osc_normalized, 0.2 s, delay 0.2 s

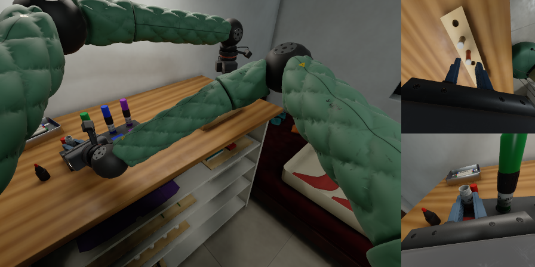R 607 399 57, 52 83 -17, 85 -53 0, 20. L 880 -113 124, 0 0 -100, -99 -11 0, 32. Base. Camera 151 0 437, 80 -1 -60, -1 -100 0

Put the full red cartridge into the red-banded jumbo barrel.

[0.001, 0.002, -0.002, 0.000, 0.000, 0.000, 0.99, 0.003, -0.002, -0.047, 0.000, 0.000, 0.000, 0.41, 0.000, 0.000, 0.000]
